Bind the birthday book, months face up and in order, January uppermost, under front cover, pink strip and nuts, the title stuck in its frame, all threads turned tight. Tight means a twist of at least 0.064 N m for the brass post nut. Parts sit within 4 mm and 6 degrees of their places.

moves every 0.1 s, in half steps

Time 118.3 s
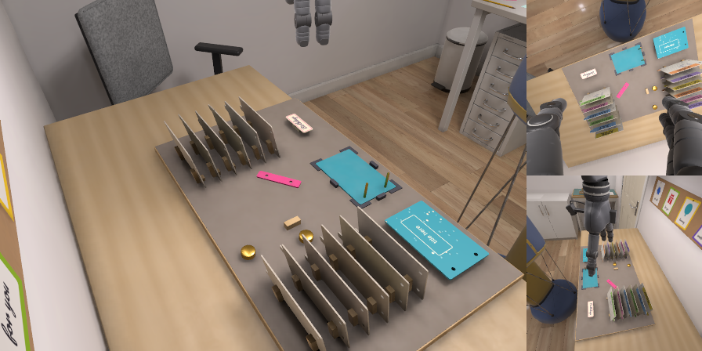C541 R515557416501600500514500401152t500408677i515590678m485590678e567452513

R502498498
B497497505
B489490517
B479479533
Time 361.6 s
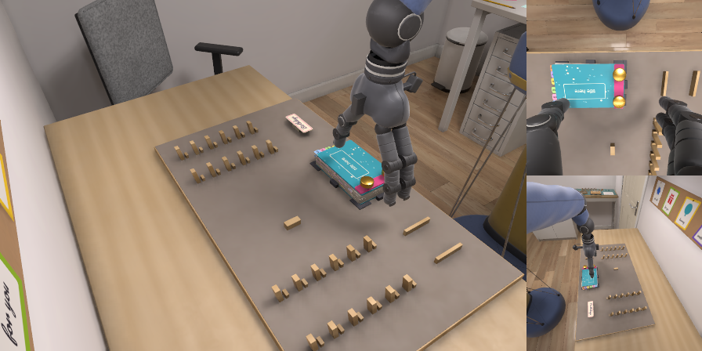C541 R546617391500600500545500411149t500413678i515585679m485585679e536498496

R480494549500460500500t500508499i500490499m500490499
R478496548500460500500t500506500i500489500m500489500e500490546
R480496549500460502500t500506500i500488500m500488500
R480496549500460502500t500507500i500487500m500488500
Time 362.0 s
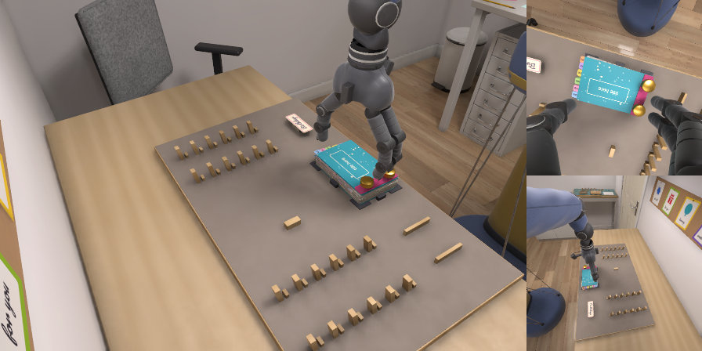C541 R540617403500600500571500430121t500425677i515568678m485569678e536496506

R480496549502462500500t500507500i500488500m500488500
R478498548502462500500t500508500i500488500m500488500
R478498548500460500500t500508500i500488500m500488500
R478500548500460500500t500509500i500488498m500488499e502496546
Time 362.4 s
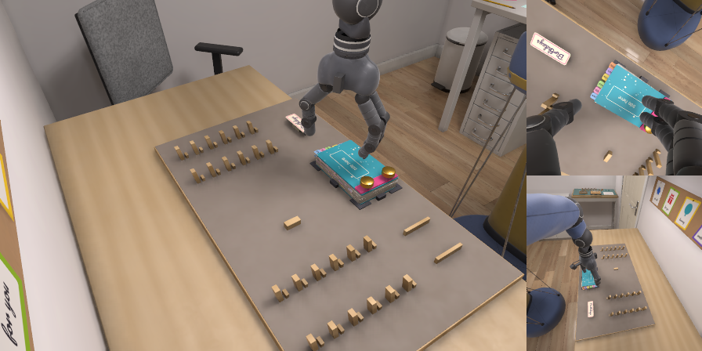C541 R536617413500600499588500453096t500435677i515554678m485554678e536495517

R478500550502460500500t500509499i500488492m500488493
R480500549502460502500t500510500i500488487m500488488
R480502549500462502500t500510500i500487485m500487484
R480502549500462500500t500510499i500489490m500489489
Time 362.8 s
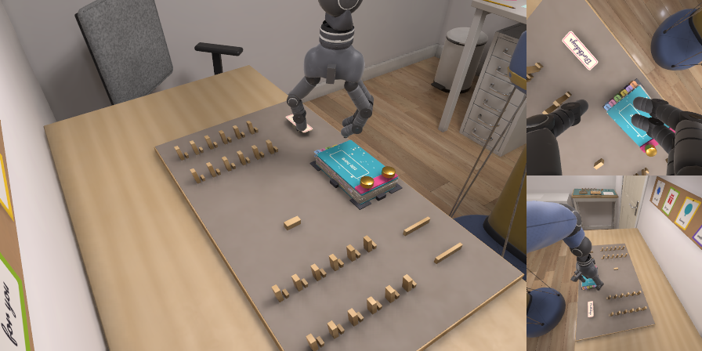C541 R531617423500600499598500480068t500446677i515536665m485537666e538494526

R478502548502460500500t500512491i500497495m500497494
R478504548502460502500t500512485i500498498m500498498e507498539
R478504546500460502500t500511484i500498499m500498499e509498541
R480504549500462500500t500510491i500499500m500499500
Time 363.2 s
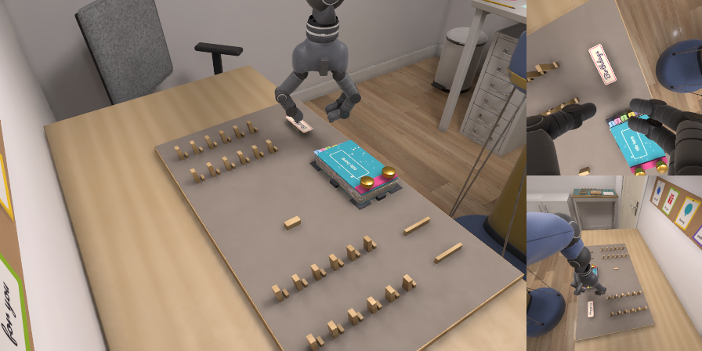C541 R526619434500600499600500509046t500462663i515531660m485532660e539494535

R480504549502462500500t500504502i500496499m500496499
R480506549502462500500t500495505i500499500m500499500
R480508549500460502500t500499498m500499500
R481508545500464502500t500502495
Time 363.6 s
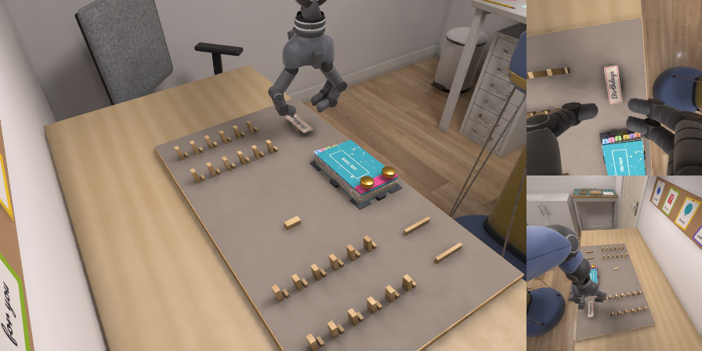C541 R521621444500600499593500537043t500463663i515529660m485529660e541495544

R485506537502468500500t500505496e497530536
R490502525502478500500e494534528
R497502512
hold
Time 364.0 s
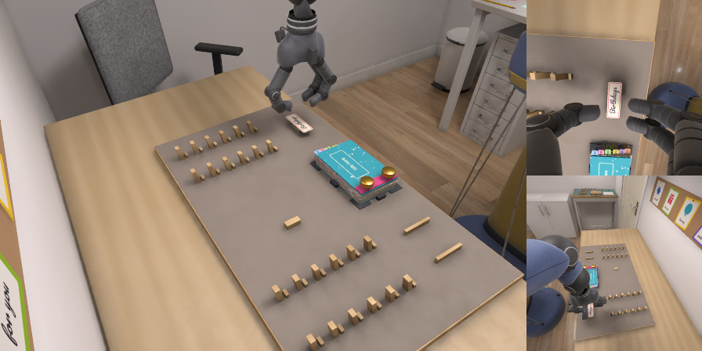C541 R518622450500600499586500552039t500468659i515529660m485529660e540500550

R504496498
hold
Rt500501500
hold
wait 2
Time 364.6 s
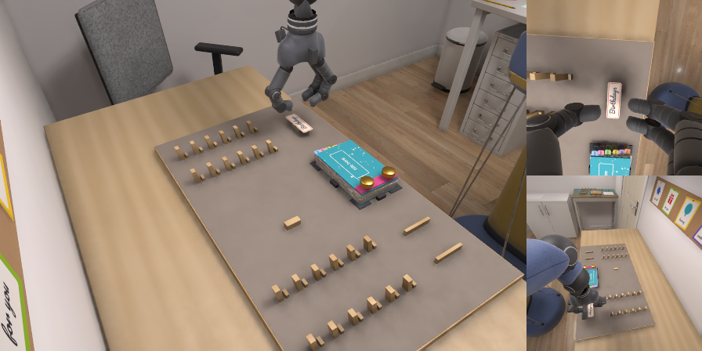C541 R518622450500600500586500551038t500469659i515529660m485529660e541500550

R502516498500498500500
R504534498
R504546500
R504546500
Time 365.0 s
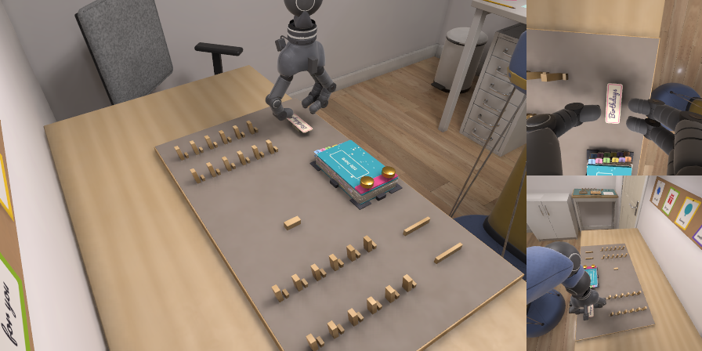C541 R518628450500600500585500552038t500469659i515529660m485529660e539503549

R502538500
R504526498
R504512498500500502500
hold
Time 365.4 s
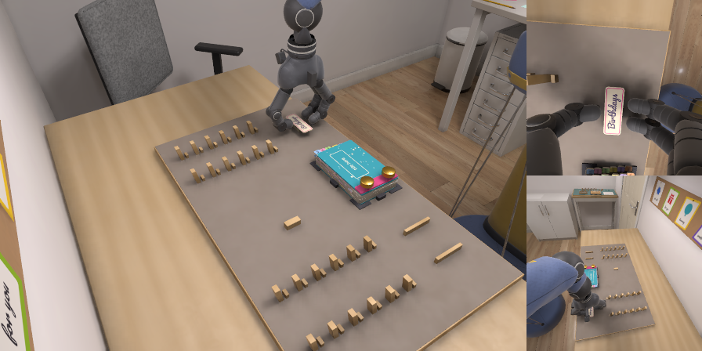C541 R518635450500600500585500552038t500469659i515529660m485529660e537507548

R502498500
hold
hold
hold
Rt500505499i500496500m500495500
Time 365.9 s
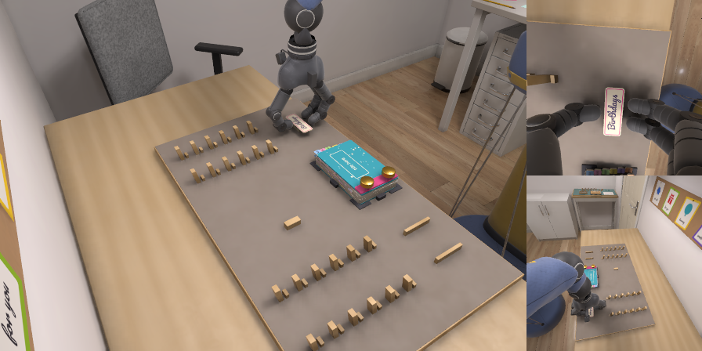C541 R518635450500600500585500552037t500469659i515529660m485529660e537507548

Rt500505499
Rt500504500i500495500m500495500
Rt500503500i500496500m500495500
Ri500496500m500495500
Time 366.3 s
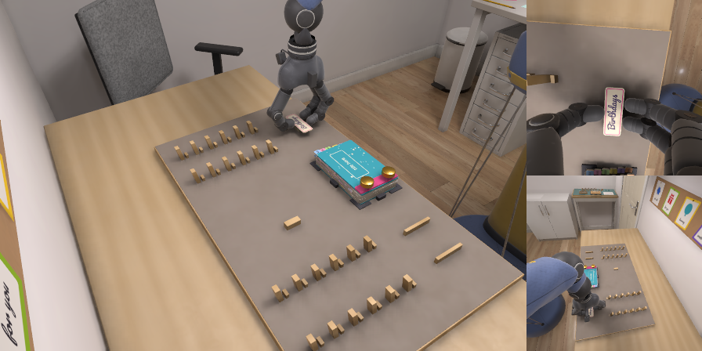C541 R518635450500600500585500552026t500474658i515524660m485523660e537507548

Rt500502500i500496500
Rt500503500
Rt500500499i500501500m500499500
Rt500501499i500499500m500498499
Ri500499499
R502494500t500503499i500497499m500497499
R502490500
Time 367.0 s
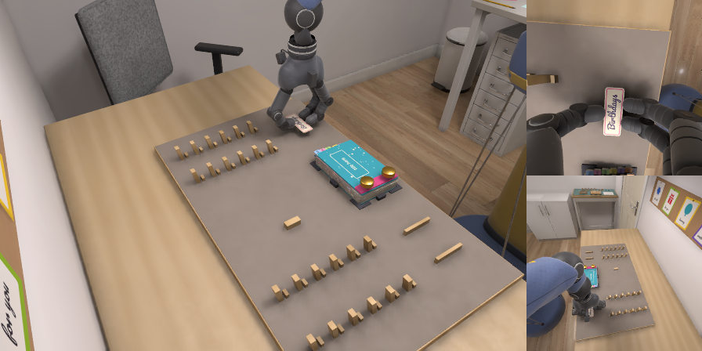C541 R518635450500600500585500552023t500476658i515521659m485521660e537507548

R502484498m500497499e502492498
R504480498i500498500
R504480498t500502500m500498500
hold
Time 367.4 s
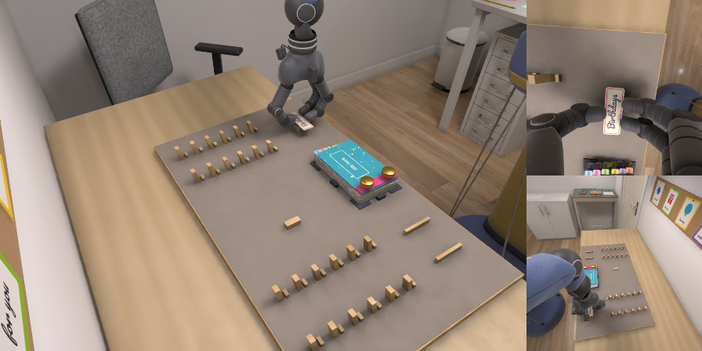C541 R518632450500600500585500552020t500477658i515520659m485519659e538505549

Rm500497499
Rt500503499i500497499m500497499
R502496498
hold
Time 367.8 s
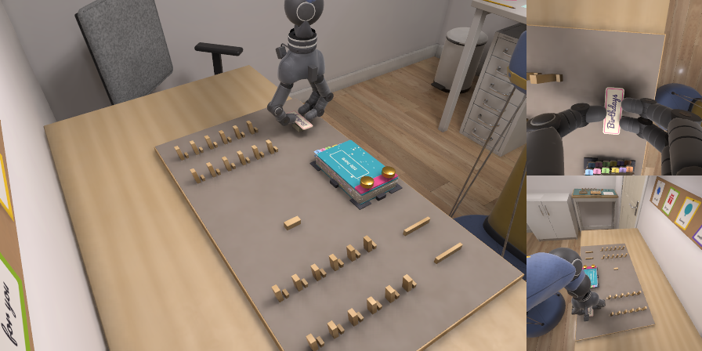C541 R518631450500600500585500552019t500477658i515519660m485519660e538504549

Rt500502499i500498500m500498500
Ri500499500
Rm500499500
R502486500t500501500
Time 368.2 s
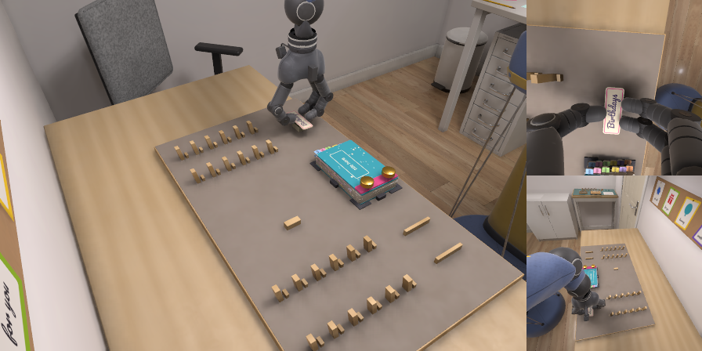C541 R518631450500600500585500552019t500477658i515519660m485519660e538504549

R504466498
R511454483
R525456460
R537470437e494478443
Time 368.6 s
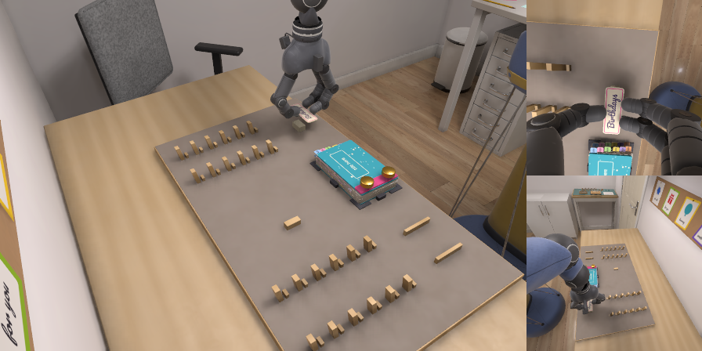C541 R521623444500600500585501552019t500477659i515519660m485519660e539501547

R546486423502498500500e489482429
R548494417e488490423
R548498417e488496425
R548498417e490498425
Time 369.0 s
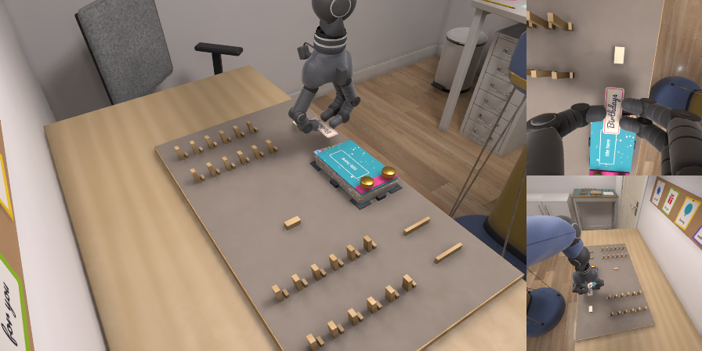C541 R531623428499600501585500553019t500477659i515519660m485519660e537497530

R548498417498498498500e492500423
R548498417e494502423
R548502419e496502421
R539510437e495510437
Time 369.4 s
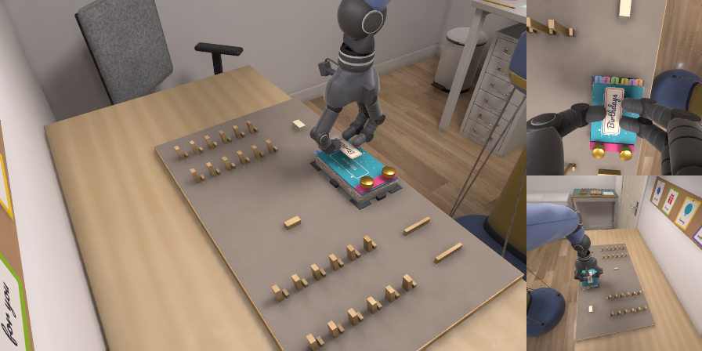C541 R540623411500600501584499554019t500477659i515519660m485519660e536496513

R523522462
R509524487
hold
R502502500
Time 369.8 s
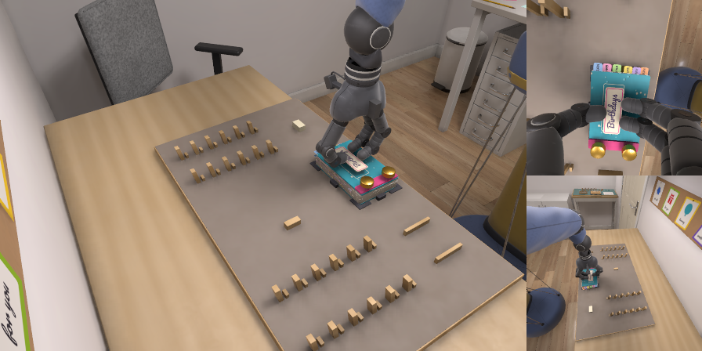C541 R542627408501600500585499553019t500477659i515519660m485519660e535499508

R504496498
hold
hold
R502498500
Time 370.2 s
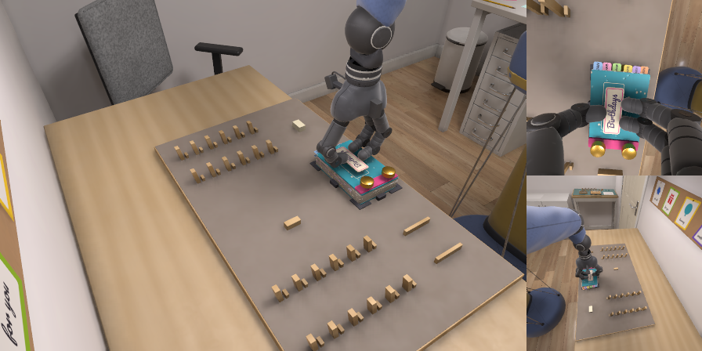C541 R542627408500600500584500554019t500477659i515519660m485519660e535499508

hold
hold
R500504498
R500510498
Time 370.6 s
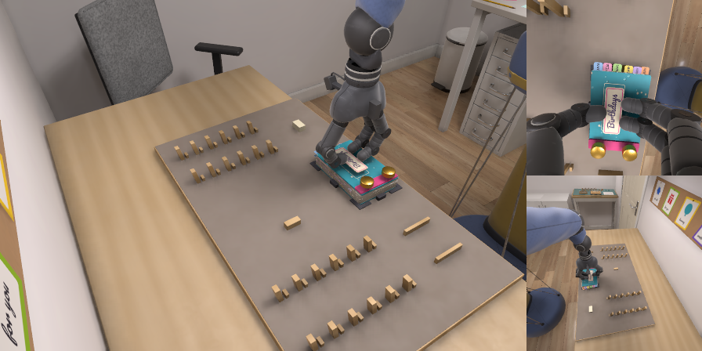C541 R541628408501600500584500554019t500477659i515519660m485519660e535499508

R500514498
R500510498
R502504500
hold
hold
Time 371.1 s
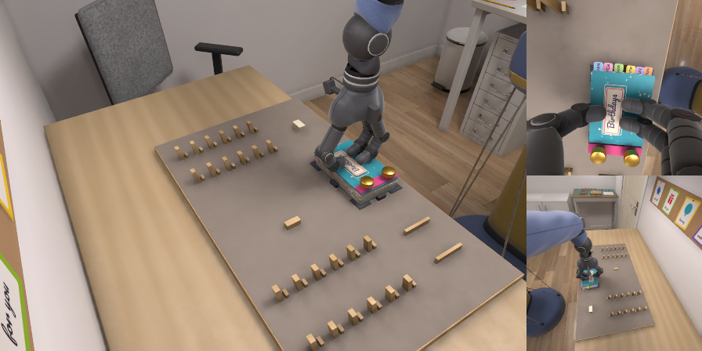C541 R541630407500600500584500554019t500477659i515519660m485519660e534501507

hold
Rt500501500i500500499
Rt500499500i500499500m500499500
Rt500498500i500502500m500502500
Rt500497500i500503500m500503500
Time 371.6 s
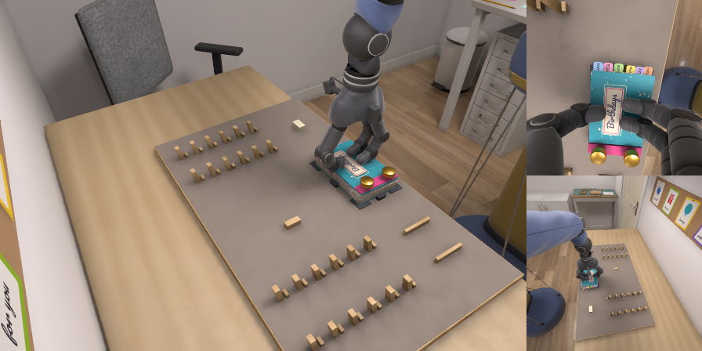C541 R541630407500600500584500554019t500477658i515519660m485518660e534501507

Rt500495500i500505500m500505500
Rt500495501i500505501m500505501
Rt500495501i500505501m500505501
Rm500504501
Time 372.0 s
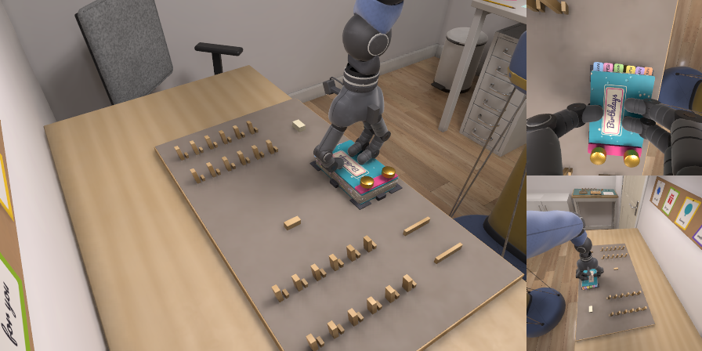C541 R541630408500600500584500554029t500472658i515524660m485523660e534501507

Ri500503501m500504501
Ri500503501
R504496498t500498500
R504490498t500499500
R502486500t500501500m500501500
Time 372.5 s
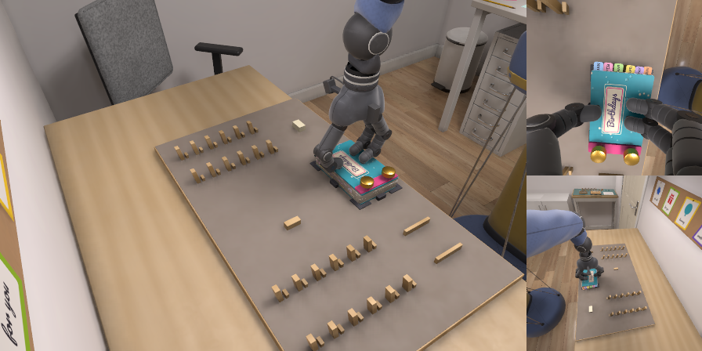C541 R541629407501600500584499554034t500470659i515527661m485526661e534500507

Rt500503500i500499500
Rm500499500
Rm500499500
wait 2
R504496498t500504500i500494500m500495500
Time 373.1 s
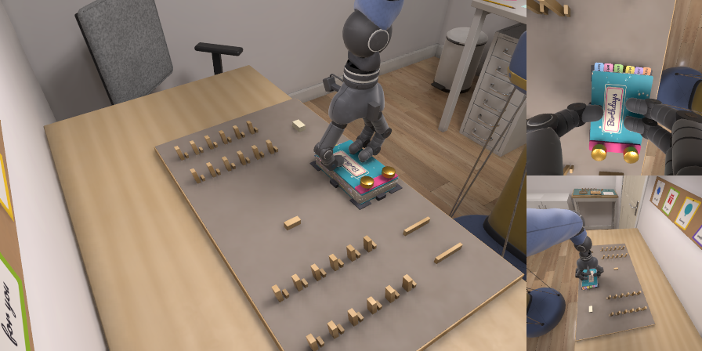C541 R541629408501600500584499554030t500473659i515526660m485525660e535500508

hold
Rt500504500i500494500m500495500
Rt500503500i500494500m500495500
Rt500503500i500494500m500495500
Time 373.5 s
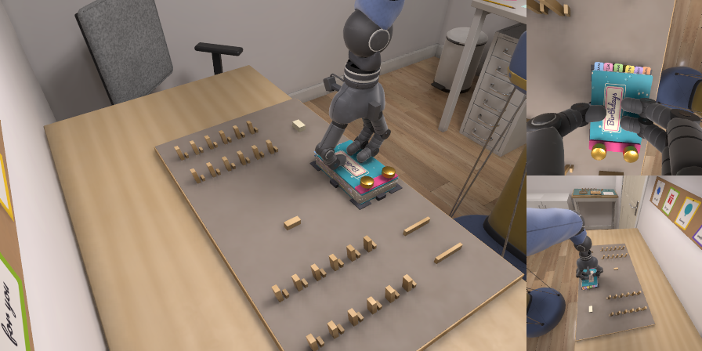C541 R541628407501600500584500554018t500477659i515518661m485519660e535500507

Rt500503500i500494500m500495500
Rt500504500i500494500m500495500
Rt500504500i500494500m500495500
Rt500505500i500494500m500495500
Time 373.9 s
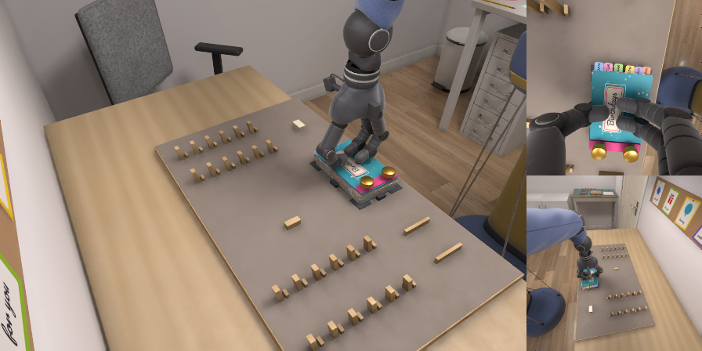C541 R541628407501600500584500554008t500482659i515511661m485513660e535500507

Rt500505500i500495500m500495500
Rt500505500m500495500
Rt500505500m500496500
R502500498t500505499i500499499
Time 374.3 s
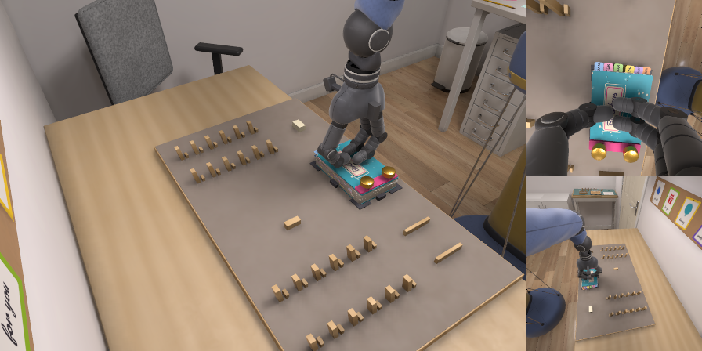C541 R541628407501600500584500554000t500488659i515507661m485508660e535500507

R502502498502500498500t500502499
R502504498t500501499i500498499m500498499
R502506496502500498500t500503498i500496498m500496498
R502510498502500498500t500506496i500495497m500494496
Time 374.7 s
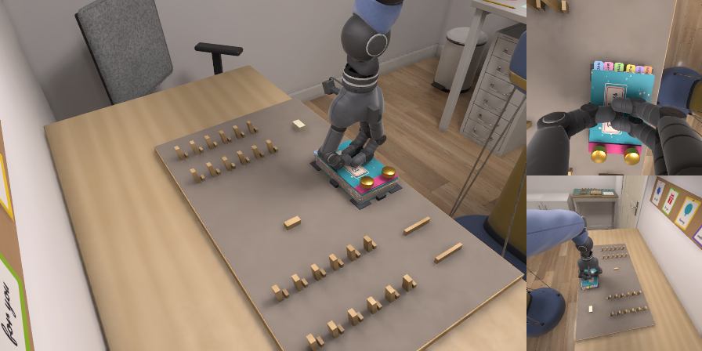C541 R541630407502600502584497554000t500491657i515505659m485505659e534500506

R502514498m500495497
R504520500
R504524500
R502530502
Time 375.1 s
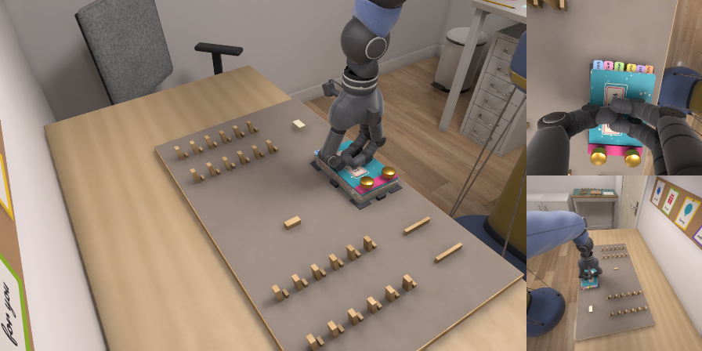C541 R541631407502600502584497553000t500492654i515503656m485503656e534502505

R502534500t500503500m500498501
R502538500
Re494518494
hold
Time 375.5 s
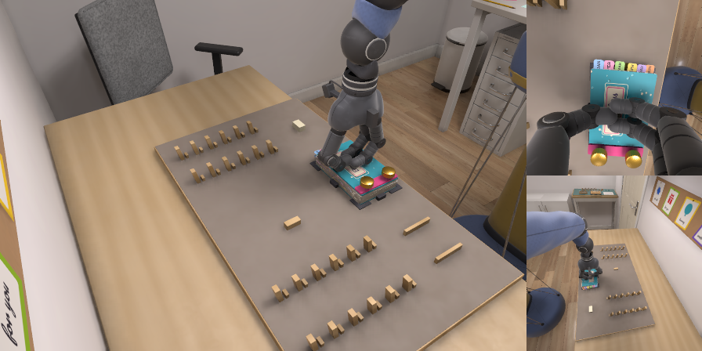C541 R541631407502600501584498553000t500493653i515503654m485503654e534502505

hold
hold
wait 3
R504514504t500500503i500501504m500501504
R504492504t500490505i500512505m500512505
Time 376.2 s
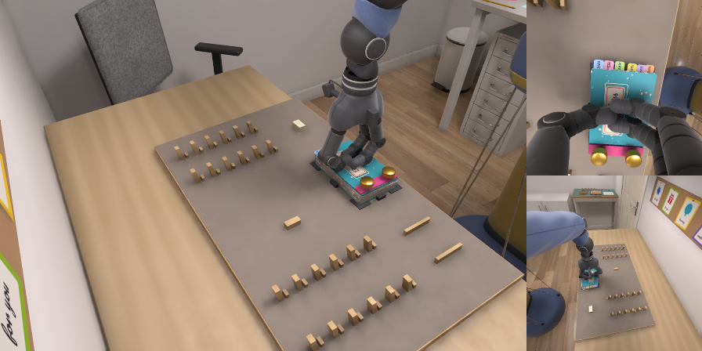C541 R541631407502600501584497553000t500492654i515503656m485503656e534501505

R504468502t500481506i500524505m500524505
R506444502t500481503i500521503m500521503
R508420503t500483502i500518501m500518501e515458515
R506412500e519452513
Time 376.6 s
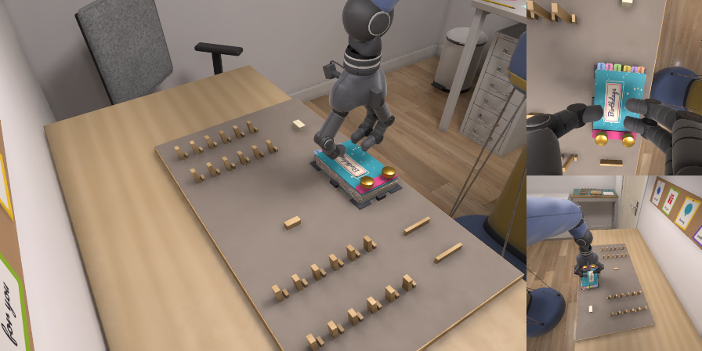C541 R541619407502600502584497554034t500470659i515527660m485527660e536496508

R504414498t500495500i500505500e519454511
R502422498e517462511
R502438498e513472509
R502458498e510482505
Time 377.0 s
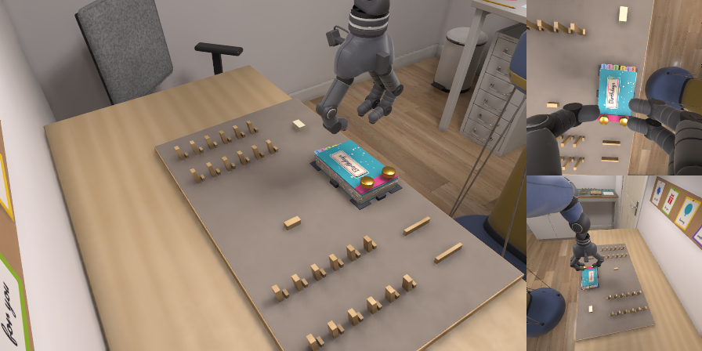C541 R542605407502600502584497554041t500467658i515530660m485531660e540487510

R504478498t500501500
R504490500
hold
R502498500
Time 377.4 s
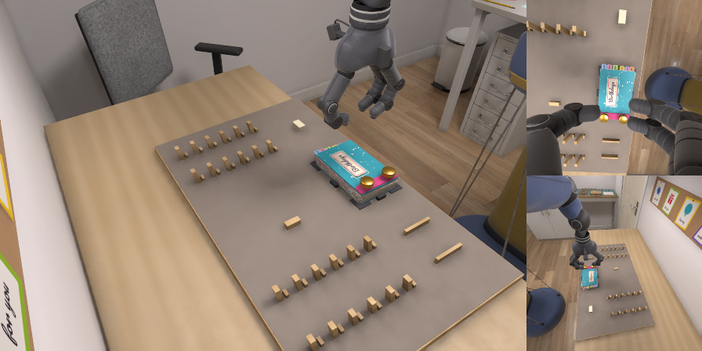C541 R542603407502600502584497554040t500468658i515530660m485531660e541485510

hold
hold
hold
hold
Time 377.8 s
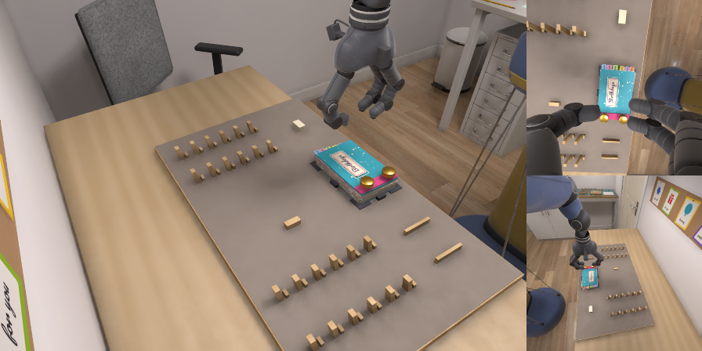C541 R541603407502600502584497554040t500468658i515530660m485531660e541485510

hold
hold
hold
hold
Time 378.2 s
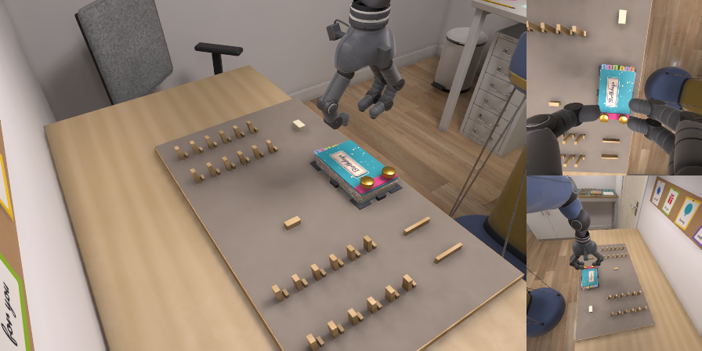C541 R541603407502600502584497554040t500468658i515530660m485531660e541485510

done
